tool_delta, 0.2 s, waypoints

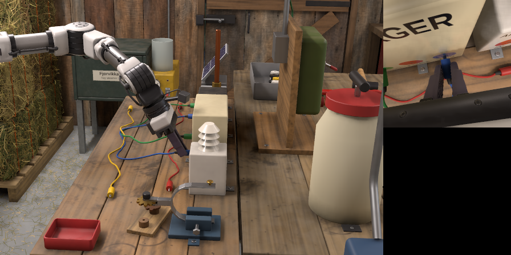R -18 547 1291, 49 87 -3, -6 0 -100, 14. Camera 605, 0 35 94, 100 -1 0

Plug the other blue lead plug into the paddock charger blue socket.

R508500506500501500486
